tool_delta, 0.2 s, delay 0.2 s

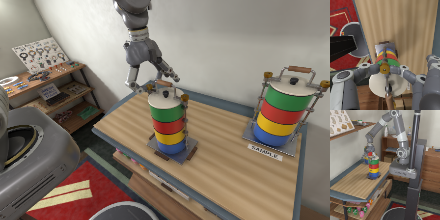R -89 293 506, 0 100 0, 76 0 65, 19, tips 0 -23 157, 30 113 166, 0 19 159, -30 111 168. Base. Camera 582, -7 62 78, 99 11 0

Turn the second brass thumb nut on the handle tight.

R499500500500500560485t500511495i500487508m500483492r500490505 B500500500
